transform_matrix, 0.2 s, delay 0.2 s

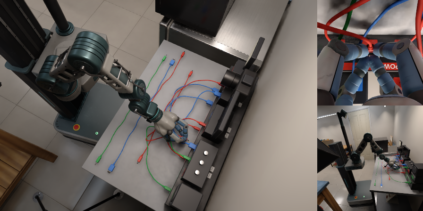R 637 -193 59, 77 -15 -62, 56 61 56, 4, tips 0 -16 157, 18 0 158, 0 8 154, -10 0 154. Base. Camera 588 -470 1035, -9 37 -93, 96 27 2
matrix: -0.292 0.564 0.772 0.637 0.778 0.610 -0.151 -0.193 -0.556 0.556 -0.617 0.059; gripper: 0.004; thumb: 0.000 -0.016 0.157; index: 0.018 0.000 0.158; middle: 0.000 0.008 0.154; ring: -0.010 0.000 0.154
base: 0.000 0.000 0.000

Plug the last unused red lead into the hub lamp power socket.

matrix: -0.292 0.563 0.773 0.650 0.777 0.611 -0.151 -0.198 -0.557 0.557 -0.616 0.047; gripper: 0.000; thumb: 0.000 0.002 0.148; index: -0.010 0.000 0.141; middle: 0.000 -0.009 0.142; ring: 0.009 0.000 0.142
